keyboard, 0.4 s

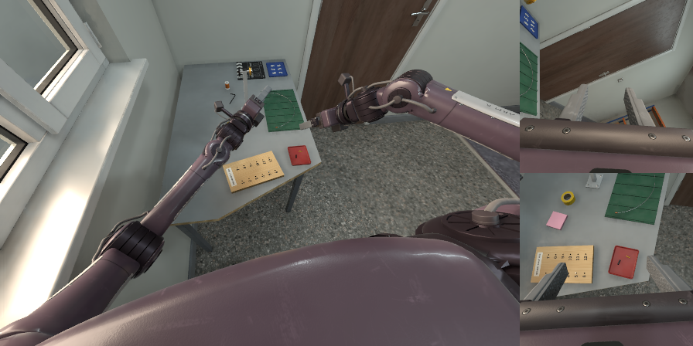R 197 459 502, -34 76 55, 90 8 44, 110. L 14 408 577, 50 -8 86, 37 -88 -29, 50. Camera 753, 0 84 54, 100 0 0

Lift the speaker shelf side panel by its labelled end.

R> f42 L> f43
